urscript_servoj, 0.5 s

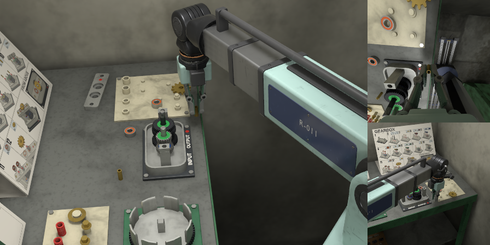R joints 27 85 91 90 0 -85 19, 618 -288 60, 0 1 -100, -71 -70 0, 8. Torso joints 715. Base. Camera -43 654 934, 47 -63 -62, -83 -56 -5
servoj([0.4715, 1.4810, 0.091, 0.090, 0.0060, -1.4838, 0.3235])
rq_move(233)
set_torso([0.715])
set_base([0.000, 0.000, 0.0000])

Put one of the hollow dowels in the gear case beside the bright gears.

servoj([0.3221, 1.5969, 0.059, 0.059, 0.0034, -1.5962, 0.5537])
rq_move(254)
